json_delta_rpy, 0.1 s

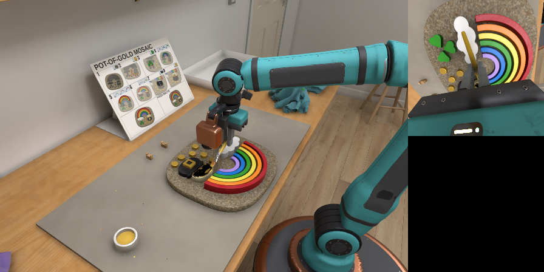R 402 214 101, 3 -8 -100, -96 -27 0, 10. Camera -124 783 645, 61 -55 -57, -65 -76 2

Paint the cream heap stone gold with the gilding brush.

{"arm": {"position": {"x": -0.7, "y": 0.8, "z": 0.0}, "grip": 0.06}}
